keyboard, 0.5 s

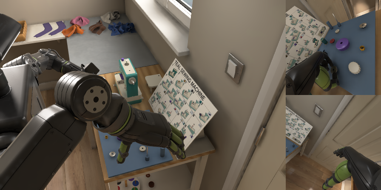R 6 419 313, 0 100 0, 96 0 29, 96, tips 15 -12 123, 21 106 124, 4 106 125, -13 107 122, -28 104 102. L -141 917 885, 0 100 0, -89 0 46, 12, tips 18 -27 107, 18 -65 108, 7 -44 68, -9 -40 60, -21 -40 54. Base. Camera 930, -1 64 77, 100 1 0

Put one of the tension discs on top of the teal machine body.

L> a10 r68 w18 x12 middle 0 0 -3 ring 0 -1 -1 little -1 0 -3
